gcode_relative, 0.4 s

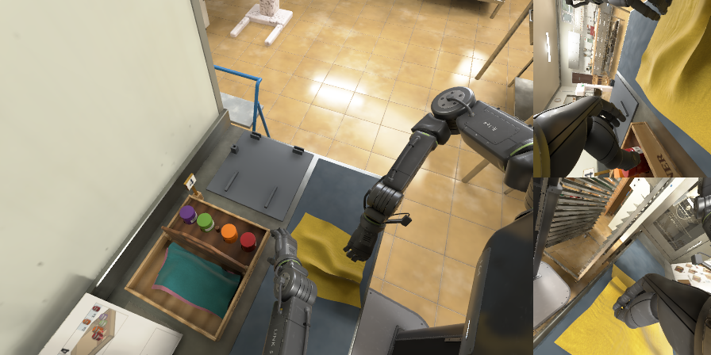R 303 -82 45, 6 1 -100, -10 100 0, 0, tips 13 40 103, 18 46 106, 3 41 105, -11 43 102, -25 46 93. L 510 41 102, 58 3 -82, -10 99 -3, 50, tips 12 -8 104, 18 -70 106, 3 -71 105, -11 -71 102, -23 -73 92. Base. Camera 391 239 857, 29 -44 -85, -86 -51 -3

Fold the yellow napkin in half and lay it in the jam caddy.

T1 G91 G1 X-1.4 Y34.4 Z6.3 A0.8 B-7.5 C0.0 S12.2
T1 M100 (thumb) 0.2 -4.1 -0.2
T1 M100 (index) 0.2 4.8 -0.2
T1 M100 (middle) 0.1 3.7 -1.2
T1 M100 (ring) 0.0 4.7 -0.1
T1 M100 (little) 0.1 1.8 -0.7
T2 G91 G1 X0.0 Y0.0 Z0.0 A0.0 B0.0 C0.0 S49.5
